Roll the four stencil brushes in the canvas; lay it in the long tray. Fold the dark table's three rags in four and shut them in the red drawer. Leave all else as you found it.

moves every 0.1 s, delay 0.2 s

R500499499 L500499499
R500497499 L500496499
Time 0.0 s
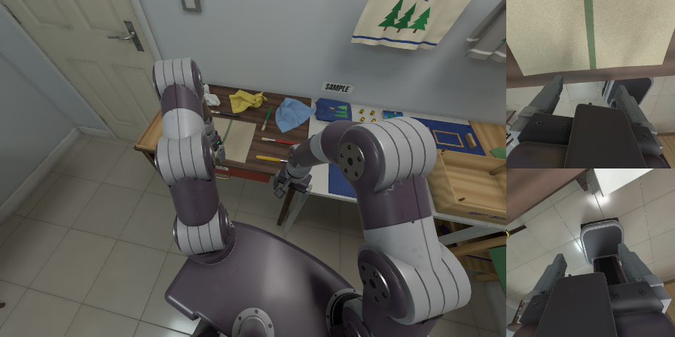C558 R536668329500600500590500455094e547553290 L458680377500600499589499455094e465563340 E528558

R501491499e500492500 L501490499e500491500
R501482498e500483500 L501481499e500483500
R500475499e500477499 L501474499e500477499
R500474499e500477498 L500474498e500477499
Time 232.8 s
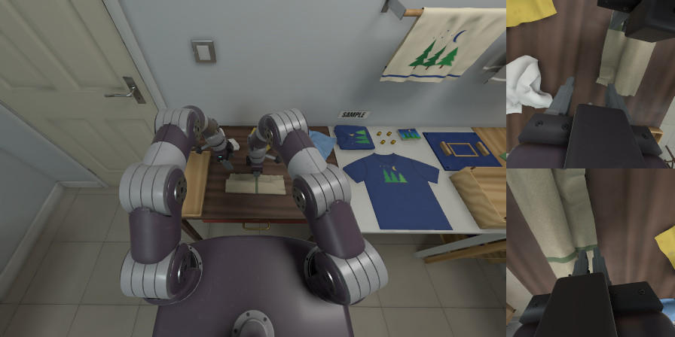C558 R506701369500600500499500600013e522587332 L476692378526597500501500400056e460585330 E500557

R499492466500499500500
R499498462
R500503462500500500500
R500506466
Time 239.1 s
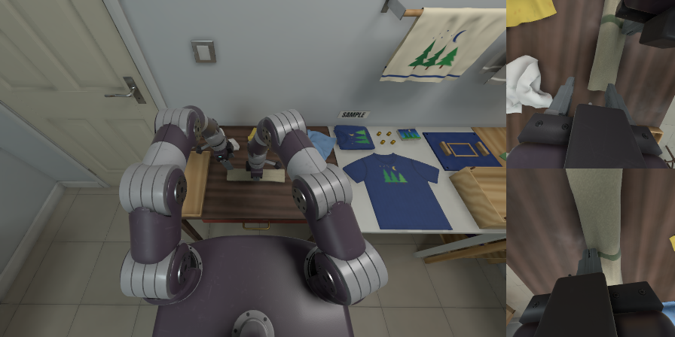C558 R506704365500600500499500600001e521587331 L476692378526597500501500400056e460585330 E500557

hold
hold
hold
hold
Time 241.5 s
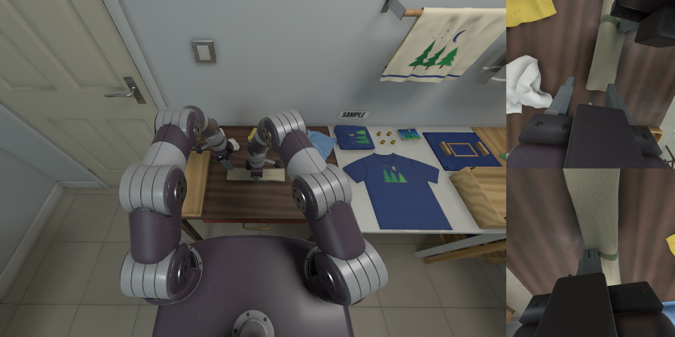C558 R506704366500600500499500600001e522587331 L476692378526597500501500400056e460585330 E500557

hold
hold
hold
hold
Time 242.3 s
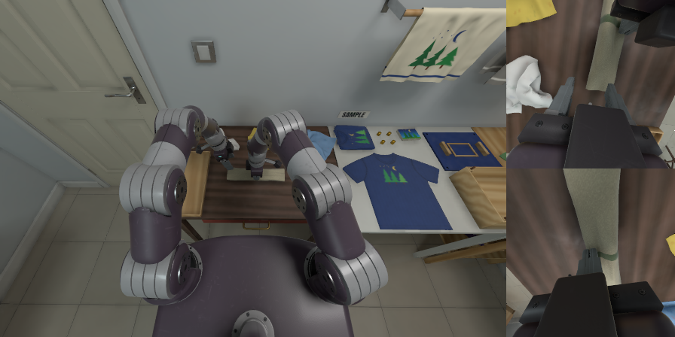C558 R506704366500600500499500600001e522587331 L476692378526597500501500400056e460585330 E500557

hold
hold
hold
hold
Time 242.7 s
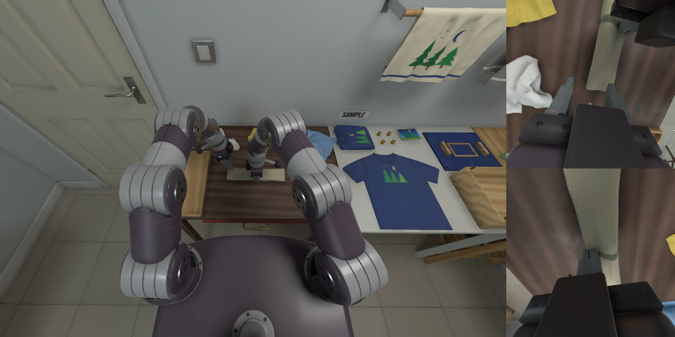C558 R506704366500600500499500600001e522587331 L476692378526597500501500400056e460585330 E500557

hold
hold
hold
hold
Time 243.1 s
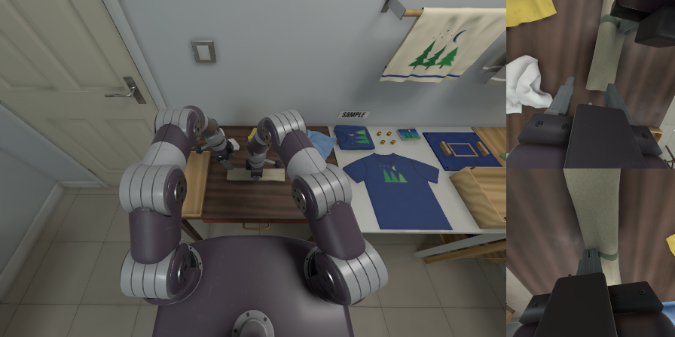C558 R506704366500600500499500600001e522587331 L476692378526597500501500400056e460585330 E500557

hold
hold
hold
hold
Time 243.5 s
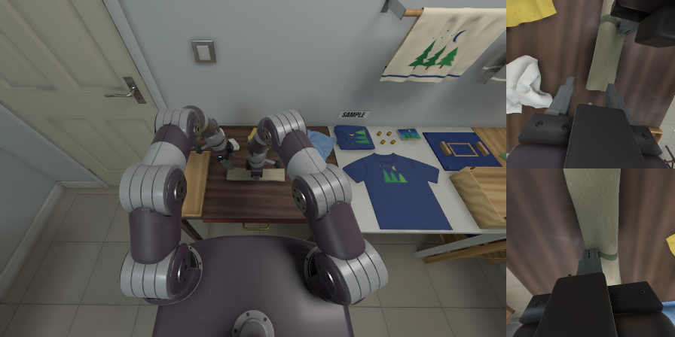C558 R506704366500600500499500600001e522587331 L476692378526597500501500400056e460585330 E500557

hold
hold
hold
hold
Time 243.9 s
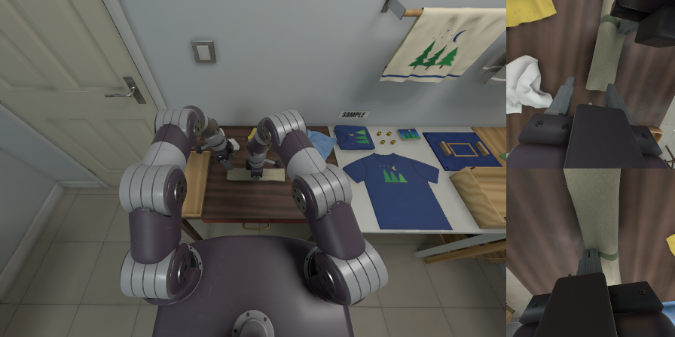C558 R506704366500600500499500600001e522587331 L476692378526597500501500400056e460585330 E500557

hold
hold
hold
hold
hold
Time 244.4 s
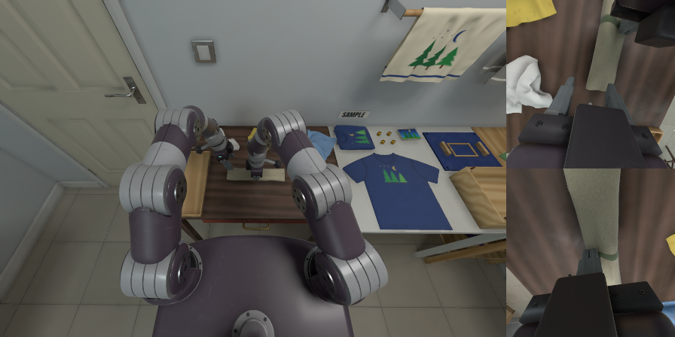C558 R506704366500600500499500600001e522587331 L476692378526597500501500400056e460585330 E500557

hold
hold
hold
hold
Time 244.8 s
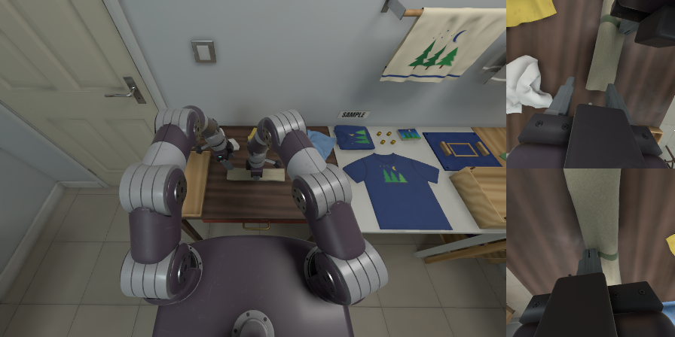C558 R506704366500600500499500600001e522587331 L476692378526597500501500400056e460585330 E500557

hold
hold
hold
hold
hold
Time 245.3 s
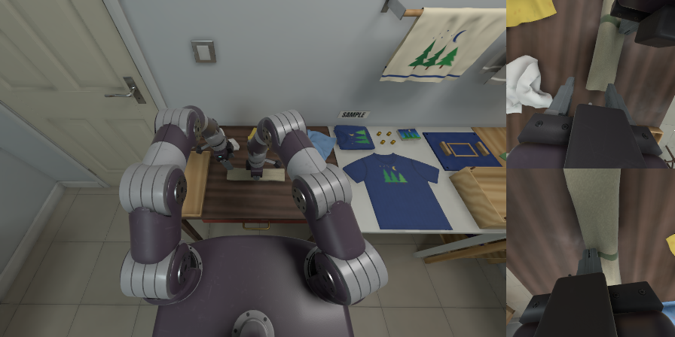C558 R506704366500600500499500600001e522587331 L476692378526597500501500400056e460585330 E500557

hold
hold
hold
hold
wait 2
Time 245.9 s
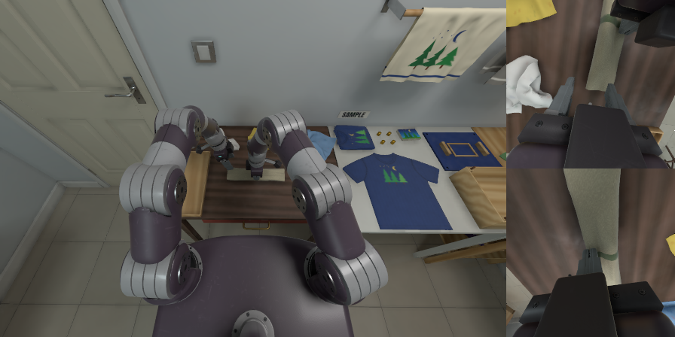C558 R506704366500600500499500600001e522587331 L476692378526597500501500400056e460585330 E500557

hold
hold
hold
hold
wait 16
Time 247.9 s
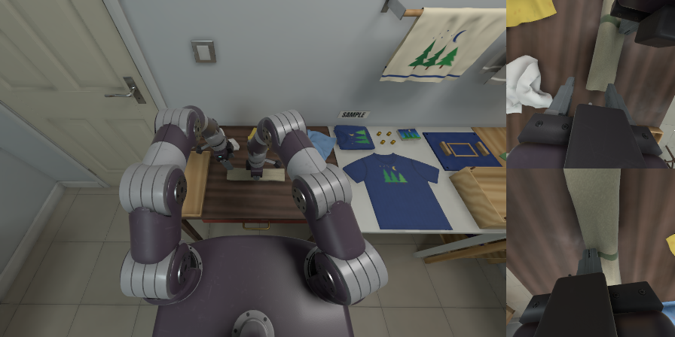C558 R506704366500600500499500600001e522587331 L476692378526597500501500400056e460585330 E500557

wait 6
R502496499500500500506 L501499499500500501503
R504492499500500500512 L501499498500500501513
R507485500 L502499497501500502500
R510480500500500500509 L504499496501500504507
